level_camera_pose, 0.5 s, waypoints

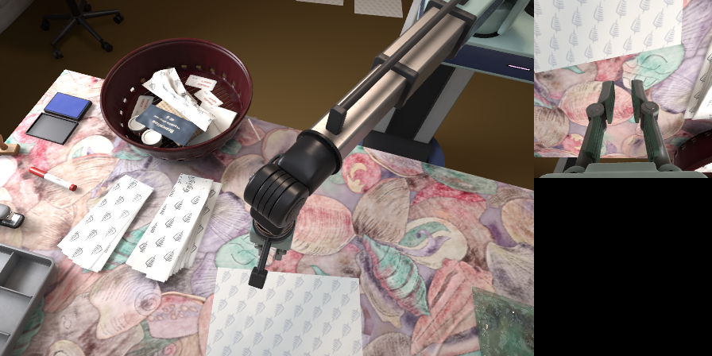R 22 704 254, 0 100 0, -97 0 23, 20. Camera 1598, 2 86 51, 100 -2 0
R505676314500600500403500523020

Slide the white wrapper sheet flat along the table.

R518688291500600500412500547020
